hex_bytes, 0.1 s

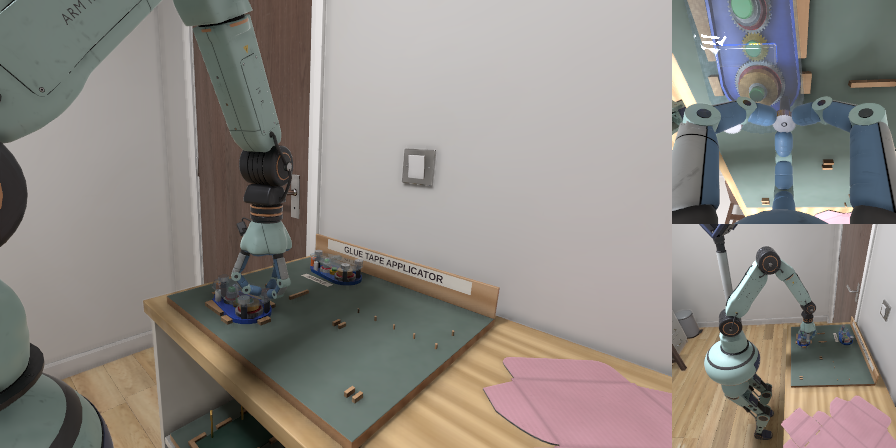R -125 298 652, -1 100 -1, 97 1 25, 18, tips 0 -16 133, 15 8 133, -16 9 133. Base. Camera 357, 1 23 97, 100 -4 0

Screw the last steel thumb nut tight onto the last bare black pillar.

80080080580180188CE3C8007FA7F17E97FC7EC8177F97EC800800800
